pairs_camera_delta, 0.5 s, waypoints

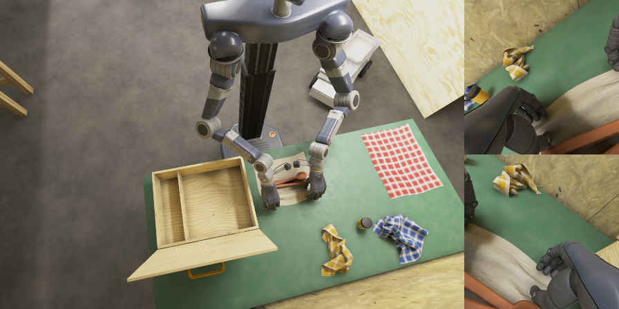R 198 217 1204, 12 40 91, 23 88 -42, 27, tips 16 28 123, 21 70 125, 4 69 124, -12 71 121, -27 73 109. L 368 179 1220, -9 45 89, -24 -88 42, 26, tips 15 -28 123, 21 -70 125, 4 -69 125, -12 -71 122, -28 -72 109. Base. Camera 2060, 0 -39 -92

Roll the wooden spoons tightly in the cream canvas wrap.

R: position x=-1 y=-4 z=+8 rotation rx=+0.7 ry=-0.2 rz=+0.0 grip=-27 thumb thumb_x=+2 thumb_y=+26 thumb_z=-8 index index_x=-1 index_y=-15 index_z=-4 middle middle_x=+0 middle_y=-7 middle_z=-2 ring ring_x=+0 ring_y=-7 ring_z=+0 little little_x=+0 little_y=-6 little_z=+0 | L: position x=-1 y=-4 z=+6 rotation rx=+0.4 ry=+0.0 rz=+0.1 grip=-26 thumb thumb_x=+2 thumb_y=-26 thumb_z=-8 index index_x=+0 index_y=+15 index_z=-4 middle middle_x=+0 middle_y=+7 middle_z=-2 ring ring_x=+0 ring_y=+6 ring_z=+0 little little_x=+0 little_y=+6 little_z=+0 | base forward=+0 left=+0 turn_left=+0.0
